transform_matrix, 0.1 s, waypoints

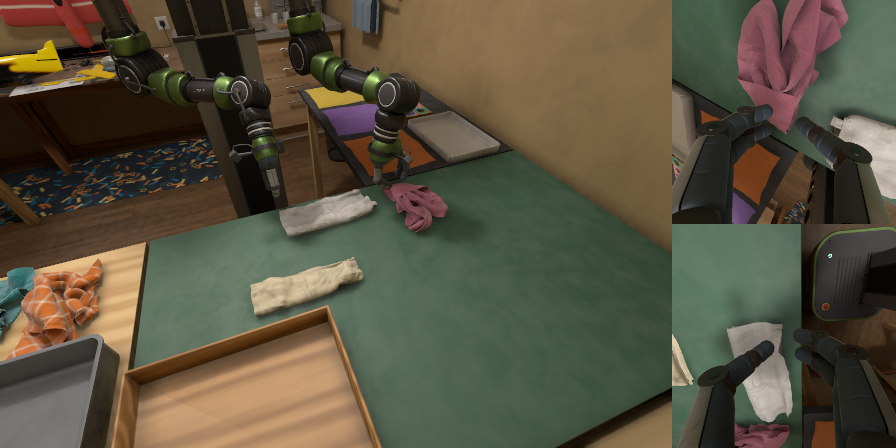R 409 47 102, 0 0 -100, -100 -3 0, 21, tips 0 -20 145, 12 19 147, -12 19 147. L 480 372 92, -8 36 -93, 23 -90 -37, 25, tips 0 22 146, 12 -20 147, -12 -21 147. Base. Camera 1090 9 600, -68 21 -70, 33 94 -4
right matrix: 0.026 -1.000 0.004 0.409 -1.000 -0.026 0.002 0.047 -0.002 -0.004 -1.000 0.102; gripper: 0.021; thumb: 0.000 -0.020 0.145; index: 0.012 0.019 0.147; middle: -0.012 0.019 0.147
left matrix: 0.969 0.231 -0.084 0.480 0.246 -0.899 0.362 0.372 0.008 -0.371 -0.928 0.092; gripper: 0.025; thumb: 0.000 0.022 0.146; index: 0.012 -0.020 0.147; middle: -0.012 -0.021 0.147
base: 0.000 0.000 0.000

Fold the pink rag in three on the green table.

right matrix: 0.026 -1.000 0.005 0.409 -1.000 -0.026 0.002 0.047 -0.002 -0.005 -1.000 0.101; thumb: 0.000 -0.019 0.145
left matrix: 0.997 0.077 -0.033 0.480 0.083 -0.903 0.420 0.373 0.003 -0.422 -0.907 0.075; index: 0.012 -0.021 0.147
